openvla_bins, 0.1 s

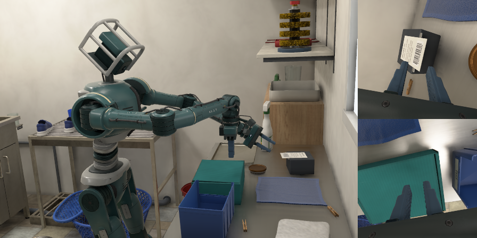R 212 138 1585, 5 97 23, -20 24 -95, 22. L 441 131 1894, 84 50 -18, -45 85 27, 33. Base. Camera 1598, -6 -97 -24

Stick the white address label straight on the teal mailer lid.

128 128 128 128 128 128 51 137 133 125 128 129 128 76 128 128 128
